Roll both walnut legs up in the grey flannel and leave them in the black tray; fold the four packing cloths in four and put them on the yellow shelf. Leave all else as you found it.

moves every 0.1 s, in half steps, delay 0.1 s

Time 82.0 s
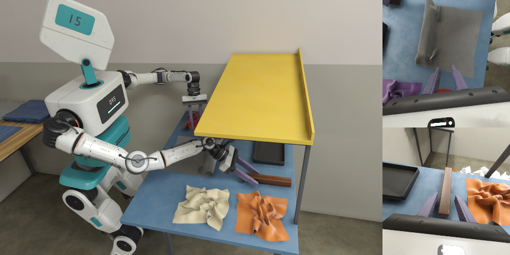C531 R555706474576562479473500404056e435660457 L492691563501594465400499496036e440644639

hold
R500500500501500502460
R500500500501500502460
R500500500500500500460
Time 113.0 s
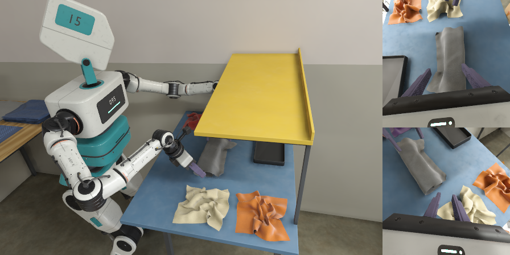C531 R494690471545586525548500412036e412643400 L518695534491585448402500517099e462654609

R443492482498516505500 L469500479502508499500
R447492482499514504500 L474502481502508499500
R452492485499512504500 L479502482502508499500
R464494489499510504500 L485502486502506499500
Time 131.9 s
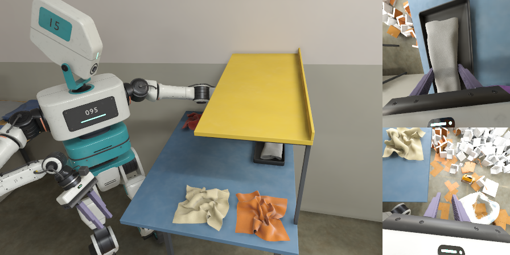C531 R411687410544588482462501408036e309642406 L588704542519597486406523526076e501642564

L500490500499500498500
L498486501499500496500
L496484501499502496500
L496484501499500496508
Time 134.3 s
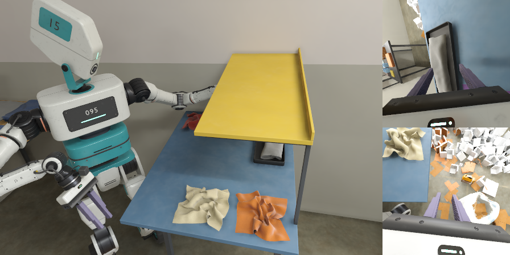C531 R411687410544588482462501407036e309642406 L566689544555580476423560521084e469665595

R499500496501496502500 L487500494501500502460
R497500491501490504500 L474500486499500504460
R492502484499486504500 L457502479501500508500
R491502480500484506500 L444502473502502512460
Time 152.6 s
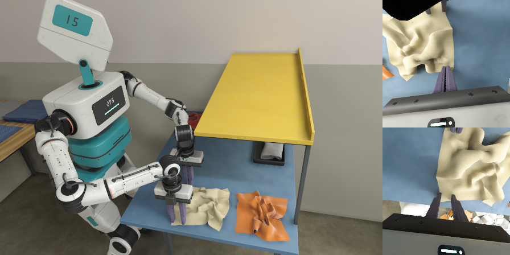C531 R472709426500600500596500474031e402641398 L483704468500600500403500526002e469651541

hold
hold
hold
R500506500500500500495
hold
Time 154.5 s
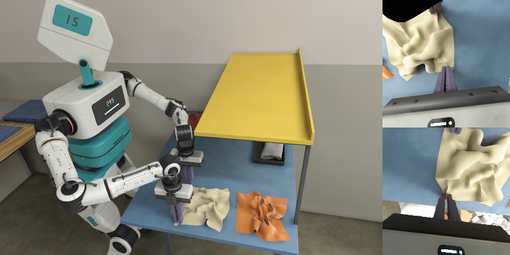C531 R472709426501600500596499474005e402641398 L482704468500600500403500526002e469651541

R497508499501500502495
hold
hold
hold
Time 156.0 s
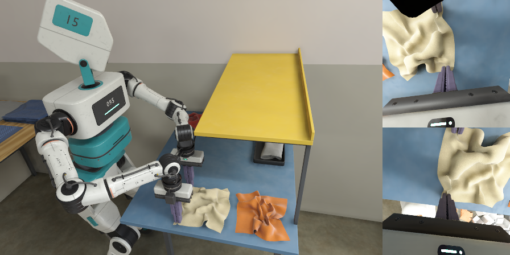C531 R471708426500600500596500474002e402641398 L483704468500600500403500526002e469650541

R496474506499500498500 L499488509499500496500
R492470513498500494500 L495478517497500492500
R488464519497500492500 L491468524497500492500e518490532
R485460524497500492500 L486460532499500492500e527472539
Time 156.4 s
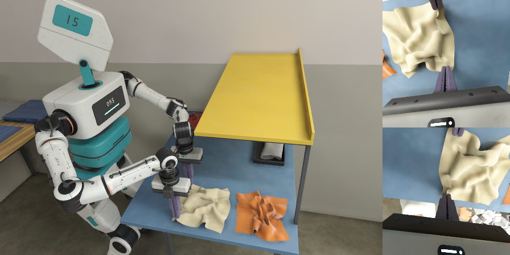C531 R470702428502600499596498474002e401639397 L483701470503600499404504526002e470651543

R483460529499500492500 L485456537499500492500e530462543
R481464532499500492500 L484458539499500492500e530452544
R484464533499500490500 L485460541497500492500e528446545
R484462539497500491500 L484462544497500491500e525444548
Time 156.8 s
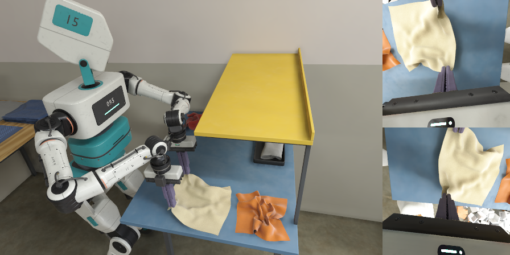C531 R467693434509600497596490474002e398636395 L479692478511599497404511526002e477643553

R484462544497500491500 L483464548499500490500e522442550
R483464548497500491500 L483464555499500492500e517436549
R482464551499500490500 L484462557499500492500e512450553
R480464552499500490500 L484464557497500491500e506458549
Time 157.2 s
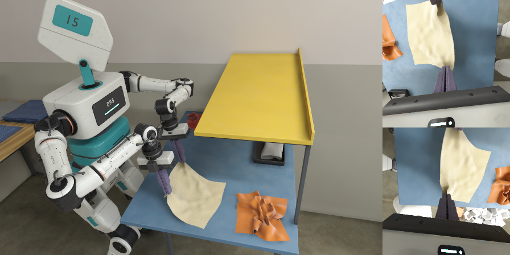C531 R463685443517598494595482474002e399634395 L476684488519598495405519526002e481630564

R480466552497500491500 L482466557497500491500e505454549
R482470551497500491500e526482514 L482468557499500492500e499458547
R484468550499500490500e525462512 L483468555499500492500e501472540
R482472551499498490500e525462512 L482470553499500490500e497464541
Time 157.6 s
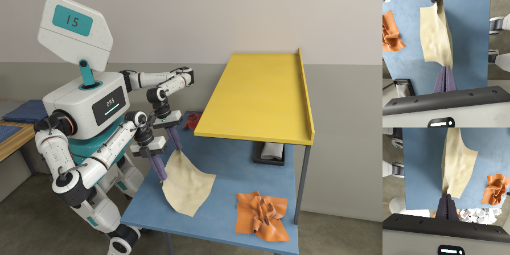C531 R459678453524597493593475474002e404631397 L472677499525596492407526526002e482621575

R481474549497498492500e527462518 L482472553499500490500e493458541
R482476545497500492500e530458519 L485476548499500492500e493466541
R484480539499500492500e524466521 L487480543500500494500e493484530
R489486529500500494500e520478516 L488486532501500496500e496490525
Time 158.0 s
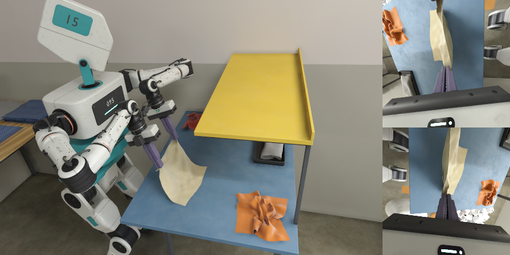C531 R455671465532594490591467475002e410622401 L468670512533594490410535525002e481614584

R492490520499500496500e513480512 L492490520499498496500e496492514
R497496510e506484506 L497496510
Re501492502 L499498504502500499500
R500500500
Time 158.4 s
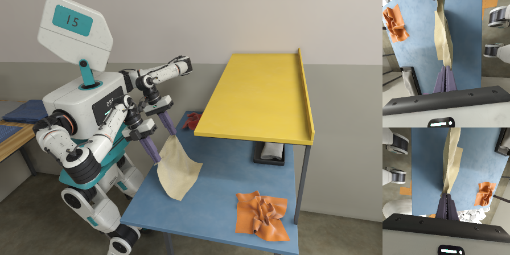C531 R453669470535593490590463475002e413618404 L467668517536593490411538524002e480612588

hold
hold
hold
R500496500e499500498 L500498500e502498499
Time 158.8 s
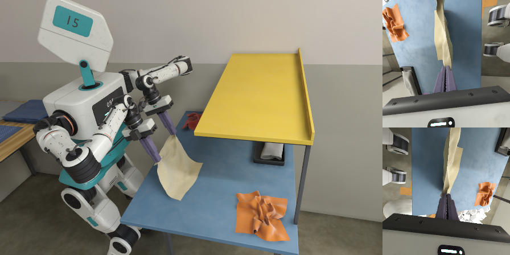C531 R453669470535593490590463475002e413617404 L467668517536593490411538525002e480612588

R500486500e501488497 L500488500e501486502
R500472500e499472498 L500472500e501470502
R500458500e500460500 L500458500e501460502
R500448500e500454500 L500448500e500454500
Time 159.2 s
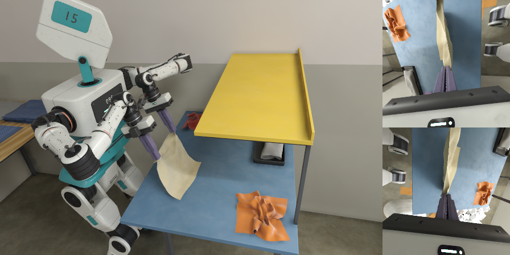C531 R453664470535593490590464475002e413614404 L467663517536593490411537525002e480609588

R500450500e500454500 L500450500e500454500
R500456500e500456500 L500454500e501456502
R500462500e500460500 L500460500e501460502
R500462500e499462498 L500462500e501462502
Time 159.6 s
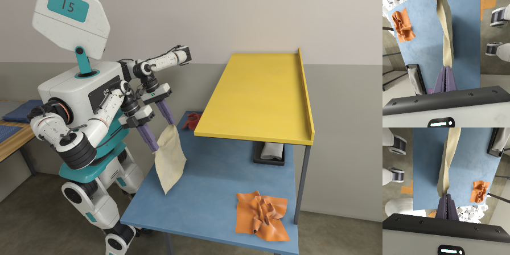C531 R453655470535593490590464475002e413604404 L467654517536593490411537525002e480599588

R500464500e499464498 L500464500e501464502
R502466499e499466498 L500466500e501466502
R502470499e500468500 L500470500e501468502
R500478500e499474498 L500480500e502474499
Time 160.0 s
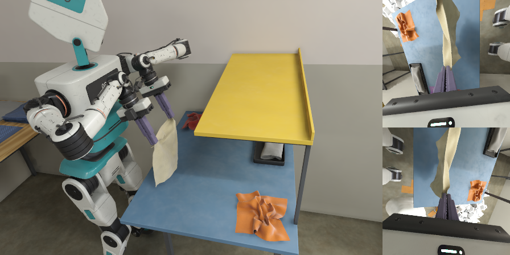C531 R453646470535593490590464475002e413596404 L467645517536593490411537525002e480591588

Le503486501
hold
hold
hold
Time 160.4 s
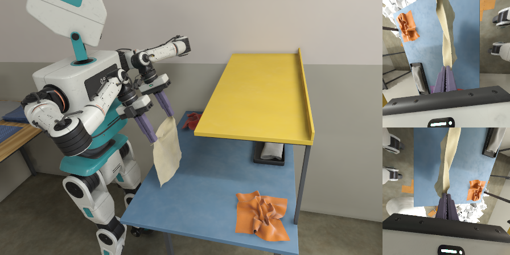C531 R453645470535593490590464475002e413593404 L467644517536593491411537525002e481587588

hold
L500498500
hold
hold
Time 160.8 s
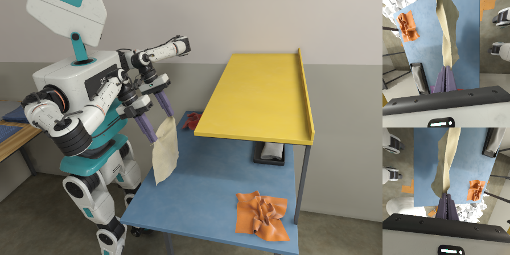C531 R453644470535593490590464475002e413593404 L467643517536593490411538525002e480587588

hold
hold
hold
hold
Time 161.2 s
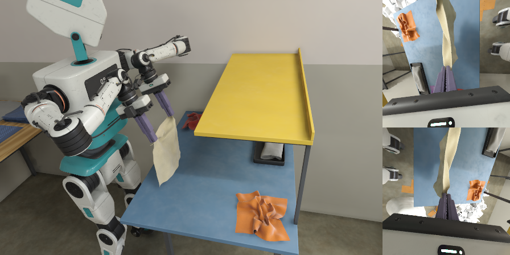C531 R453644470535593490590464475002e413593404 L467643517536593491411538525002e481587588

hold
hold
hold
hold
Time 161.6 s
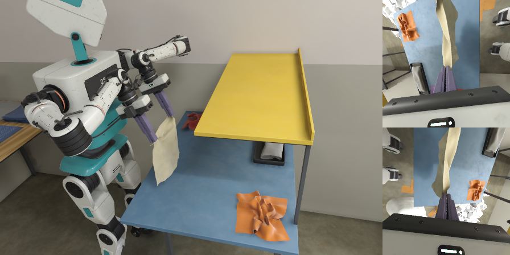C531 R453644470535593490590464475002e413593404 L467643517536593491411538525002e481587588

hold
hold
hold
hold
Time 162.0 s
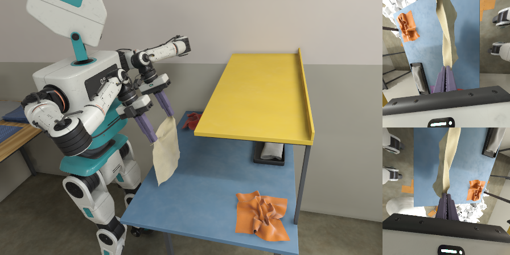C531 R453644470535593490590464475002e413593404 L467643517536593491411537525002e481587588

hold
hold
hold
hold
hold
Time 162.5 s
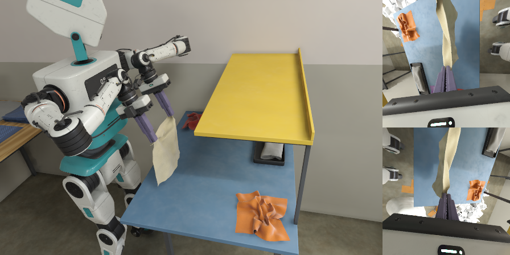C531 R453644470535593490590464475002e413593404 L467643517536593491411537525002e481587588

hold
R499504498 L501506502
R501508496 L502512506
R499514492 L503518508499500503500
R499520492 L503522508
R502526493503500501500 L505528507501500502500
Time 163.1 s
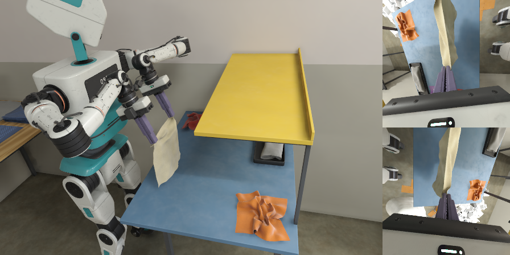C531 R453646469535593490590463475002e412594403 L467646518536593490410537525002e480589590

R506528492 L506532506501500504500
R512532492501500502500 L511534502
R516536492501500502500 L516536498501500502500
R518536492501500504500 L522536497501500504500
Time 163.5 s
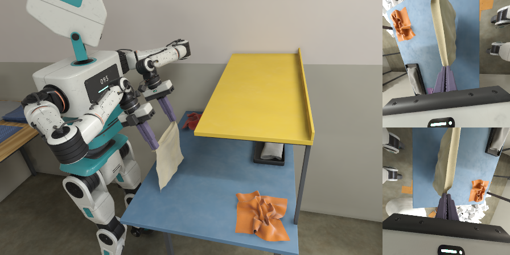C531 R454652467534594491590465475002e410598401 L468652519533594490410535525002e480593592

R522536490501500504500 L524536496501500504500
R525536491 L526534495501500504500
R526534491499500503500 L526534495
R528532490499500504500 L528532495501500502500
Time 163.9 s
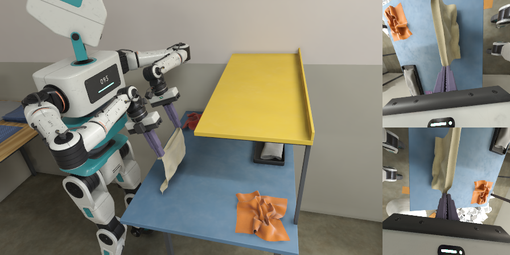C531 R459660465531595492591468474002e410602401 L473660518531595491409532525002e480598594

R531532491 L532532493501500504500
R533530491501500502500 L533532493
R533530491501500502500 L533532493501498502500
R532532489501500502500 L533530493501500502500
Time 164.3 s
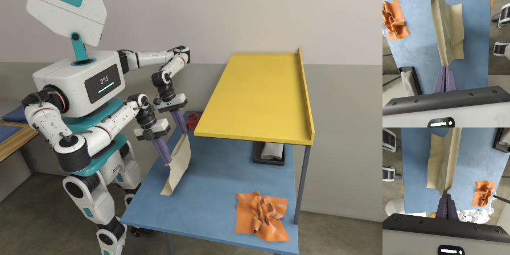C531 R466667464529595492592470474002e411606403 L480667516528596492408530526002e479602595

R532532489501500502500 L533530493501500504500
R533530491499500503500 L533530493
R533530491499500503500 L533532493501500502500
R530530489501500502500 L532532493
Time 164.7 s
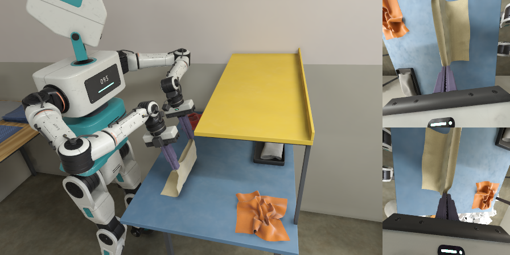C531 R473674462527596493593472474002e412609404 L487674514526596492407527525002e479605594

R530532489501500502500 L531530491501500502500
R532532489 L533530491
R533530491 L533530493e502504489
R529526492501500502500 L530528494501500502500
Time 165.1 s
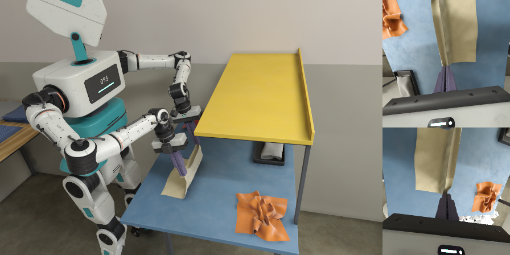C531 R479681460525597493593474474002e414612407 L494681512524597493407525526002e479608592

R526524491 L525522493
R521518493 L520518495
R513512495 L516512497
R508504497
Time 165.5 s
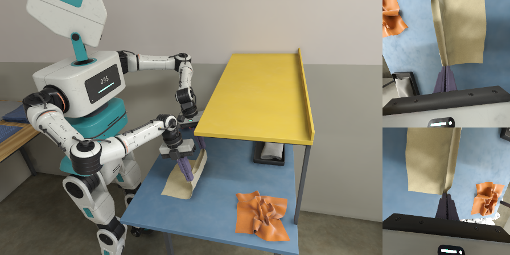C531 R485686458524597494593475474002e416614409 L499686511523597493406524526002e480609590

hold
hold
L501500502
R497500499
R492502503499500504500 L493502505503500503500
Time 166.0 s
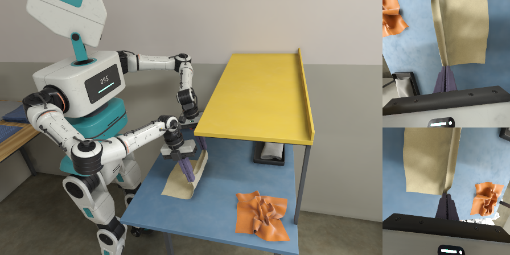C531 R486687458524597494593475474002e416615410 L500687511524597493407525526002e480610590

R485504505500500506500e503494501 L484504508504500505500
R475506509501500508500 L477506512503498508500
R468508511501500510500 L470510517503498509500
R466512512502500512500 L465512516506500511500
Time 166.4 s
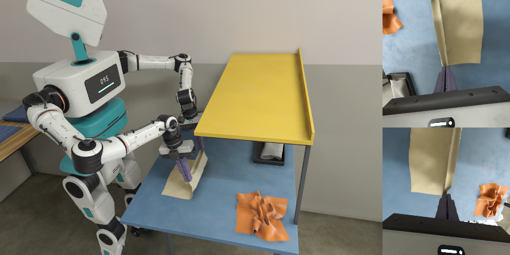C531 R482688460520598495594479474002e417614410 L496688512519598494405520525002e480610590

R466516512503500514500 L465514516506500511500
R466520512502500512500 L465518514503500509500
R466522512501502510500 L463522515503500509500
R466524512501502510500 L465524514503500509500
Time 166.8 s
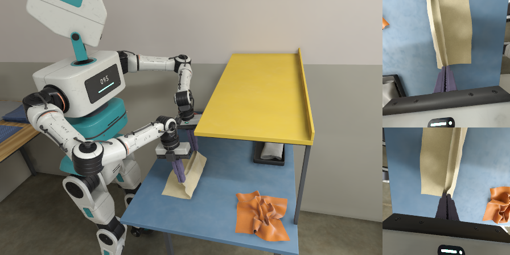C531 R475692463512599497596488474002e416616410 L489692516512599497404512526002e479611591

R469528509501500510500 L467526514503500509500
R473528507501500510500 L470528512503500509500
R477528506503500509500 L474528509503500509500
R480526505503500508500 L479528507503500508500
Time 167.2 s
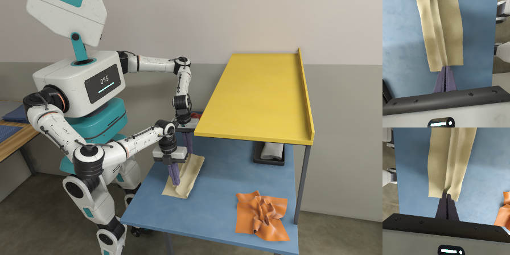C531 R469697465505600498596495473002e416619411 L482697518505600499404505526002e478614593

R482526504 L481526507
R486524503499500503500 L485524505503500503500
R486524503499500504500 L487524505
R490524501 L491522503501500502500
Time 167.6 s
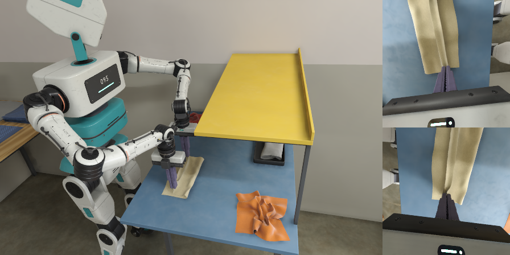C531 R465703466502600499596498473002e415622411 L478703519501600500403501526002e477617592

R494520500501500502500 L492520503501500502500
R496516499 L497516503
R499514498501500502500 L498512501
hold
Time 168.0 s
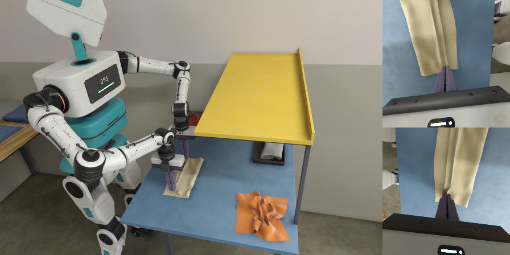C531 R464706466500600500596500473002e414624412 L477706520500600500403500526002e477619592

R499502498
hold
hold
R501496497 L498500501
R499490496 L496494499
